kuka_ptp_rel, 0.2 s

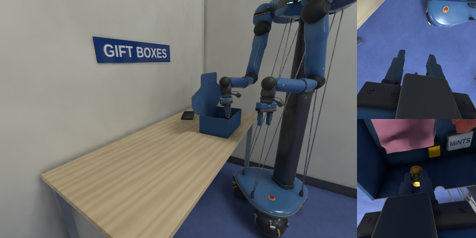R joints -30 9 87 9 -98 74, 416 18 130, -11 12 -99, -68 -73 -1, 17. L joints 8 -21 119 0 -98 -96, 304 248 136, 0 0 -100, -100 -3 0, 44. Torso joints 840. Base. Camera 898 1068 471, -12 -94 -31, -99 14 -4

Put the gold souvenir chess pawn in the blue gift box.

R: PTP_REL {A1 0.59, A2 1.05, A3 -6.13, A4 1.69, A5 3.50, A6 -2.05}
R: GRIP(9.7)
L: PTP_REL {A1 -0.13, A2 -0.12, A3 0.15, A4 -0.03, A5 0.02, A6 0.12}
